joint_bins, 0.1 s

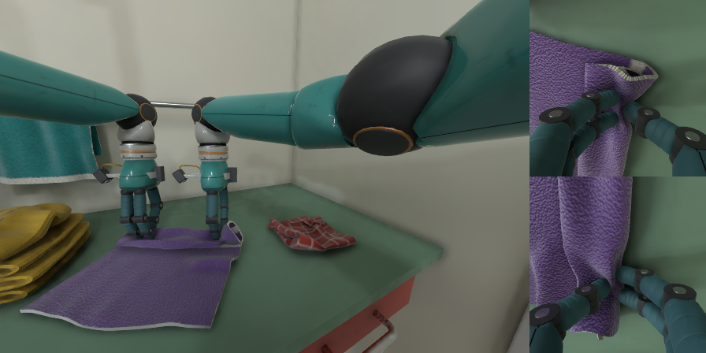R joints 84 9 -44 37 60 -99 48, 561 -8 885, -11 2 -99, 98 -16 -11, 5, tips 0 -15 146, 12 7 148, -12 8 146. L joints 89 28 -76 43 92 -89 -158, 586 134 889, -12 1 -99, 98 -17 -12, 4, tips 0 14 146, 12 -6 147, -12 -6 147. Torso joints 482. Base. Head -14 14. Camera 198 -23 1088, 94 -24 -24, -24 -97 0

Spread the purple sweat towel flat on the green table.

128 128 128 128 128 128 128 0 128 128 128 128 128 128 128 128 128 128 128 128 128 128 128 128 0 128 128 128 128 128 128 128 128 128 128 128 128 128 128 128
